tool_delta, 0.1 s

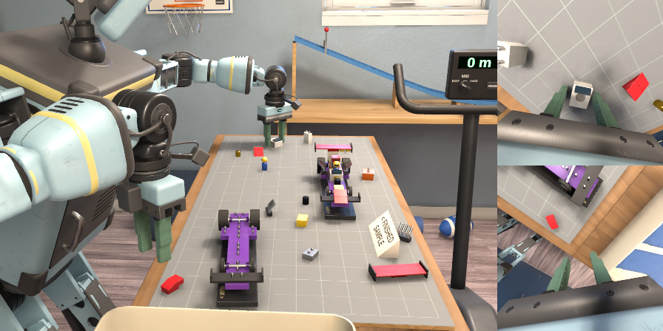R -149 385 701, 0 100 0, 71 0 -70, 38. L 79 501 1631, -1 100 0, -80 0 -60, 48. Base. Camera 528, 0 34 94, 100 1 0

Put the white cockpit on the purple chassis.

R500500500500500500500 L500500500500500500460 B500500500
